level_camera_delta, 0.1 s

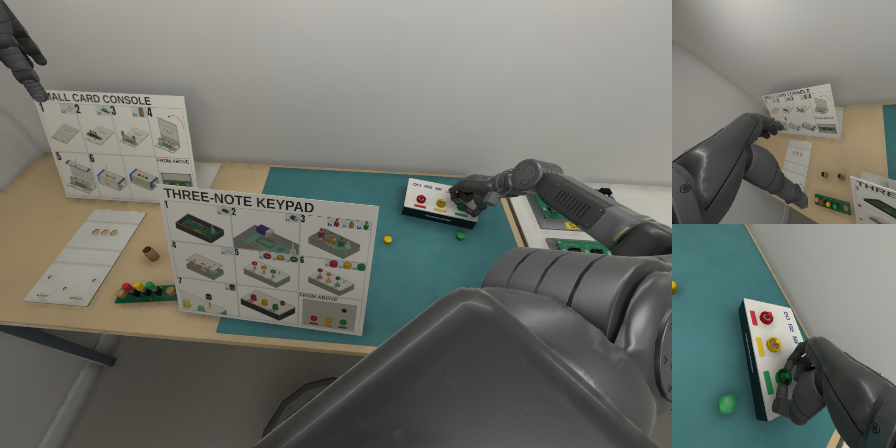R 356 607 518, 1 100 0, -54 1 84, 10, tips 16 29 106, 18 64 107, 7 44 68, -10 40 60, -21 40 55. L -401 176 387, 0 100 0, 57 0 -82, 96, tips 15 12 123, 21 -106 124, 4 -106 125, -13 -107 122, -28 -104 102. Base. Head -35 52. Camera 643, 0 79 61, 100 0 0

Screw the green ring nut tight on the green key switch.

R499500499501531500490t501506497i501492497m500500497r500500497l500500499 L500500500 B500500500
